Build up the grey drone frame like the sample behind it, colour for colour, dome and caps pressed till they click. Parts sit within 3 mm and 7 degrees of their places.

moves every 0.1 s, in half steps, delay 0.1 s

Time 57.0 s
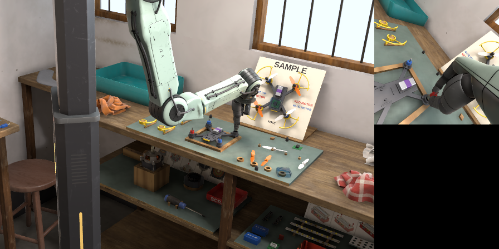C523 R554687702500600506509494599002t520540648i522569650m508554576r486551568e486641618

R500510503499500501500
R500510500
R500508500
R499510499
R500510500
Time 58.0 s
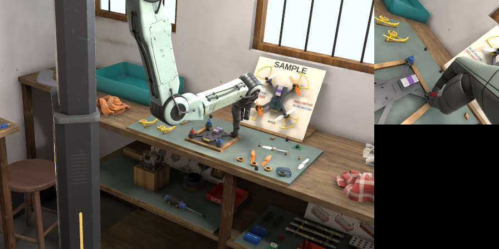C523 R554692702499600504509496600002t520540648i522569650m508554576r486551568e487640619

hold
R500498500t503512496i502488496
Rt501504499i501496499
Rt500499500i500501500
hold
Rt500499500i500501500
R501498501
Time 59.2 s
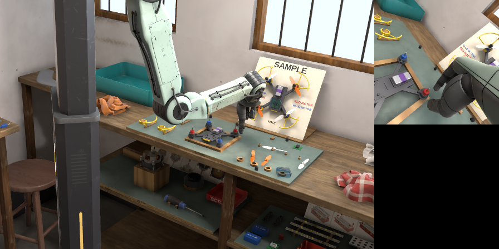C523 R560689700499600505514496599014t520532649i520578650m508552580r486550572e489640619

R600498474499518499500m500500504
R605500473499520499500m500500503r500500503
R605500473499522499500r500500502
R608498473499522499500m500500503
R606498471499522499500m499500503
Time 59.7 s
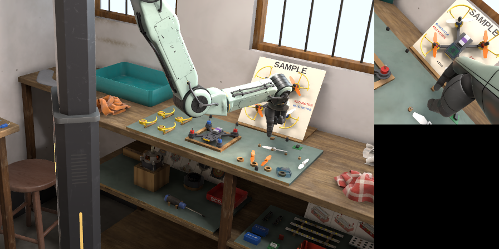C523 R589689693500600504532496595013t520534649i520579650m508552586r486548579e505634623

R602500472500520497500
R593500478500518497500m500501502
R570498482499514499500
R546498488497510497500m500501501
R523500495499506496500
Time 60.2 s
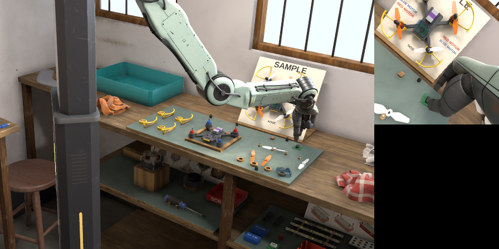C523 R613689687500600503547497588013t520534649i520579650m508552589r486548580e522624625

hold
R500500500
hold
hold
hold
R494516503500502500500
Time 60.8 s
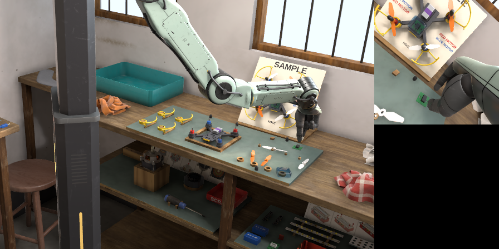C523 R615689686502600503548496587013t520534649i520579650m508552589r486548580e524623625

R491534505
R491540505500502500500
R496534501500502500500
R497526500
R500514500
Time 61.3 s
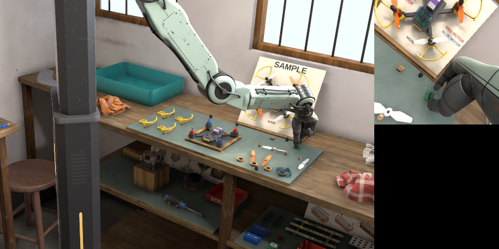C523 R613698687501600503550497587013t520534649i520579650m508552589r486548580e523623626

hold
R500500500
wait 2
Rt500503500i501496500
Rt500507500i501494500
Rt500510500
Rt500504500i501494500
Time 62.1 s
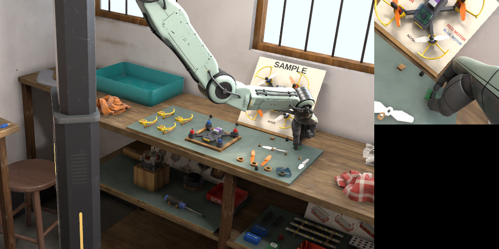C523 R613699687502600503550497587009t520536649i521576650m508552589r486548580e524623626

Rt500499500i500498500
Rt500502499i500494498m500500499r500500499
Rt501506498i501493497m500500496r500500496
Ri501495498
R494490500t501508498i501494499m500500496r500500496
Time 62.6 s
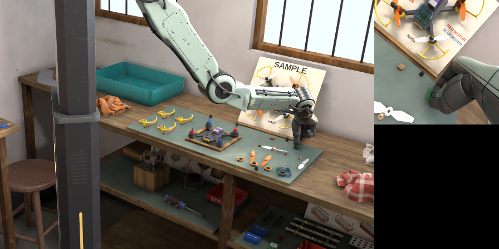C523 R613699687502600503550497587004t520539649i521572650m508553587r486548577e524623626

R487472501m500500496r500500497
R472460501500502500500m500500496r500500497
R450456502m500500496r500501497
R437454505
R422466506500502500500m500500496r500501497
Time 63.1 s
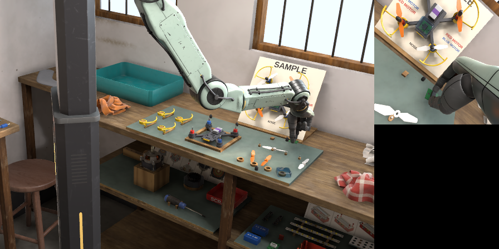C523 R607691687502600503551496586004t520540648i521572651m508553582r486548573e515629624

R402484508
R389496509500502503500
R386498509500504503500m500501499r500502499
R385500507
R385502507500502503500
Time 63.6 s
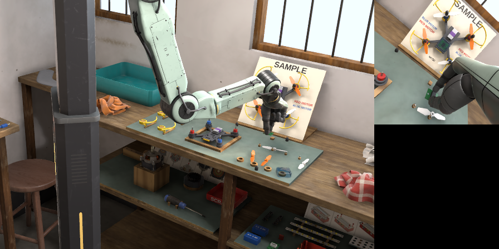C523 R580686689502600503553496585004t520540648i521572651m508553578r486550570e492639618

R388502507
R388502507500502500500
R388502507
R388502507500502503500
R398506506500502503500
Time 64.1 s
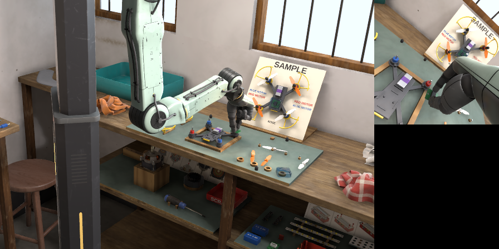C523 R549686691503600503555496584004t520540648i521572651m508554578r486551569e470644607

R412512507501502501500
R439518504
R469518501
R489514502500500503500
hold
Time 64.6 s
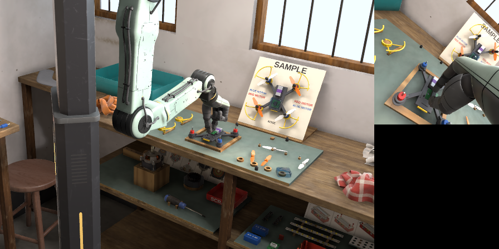C523 R529689692503600504556496582004t520540648i521572651m508554578r486551569e460643597

R500502500
hold
hold
hold
hold
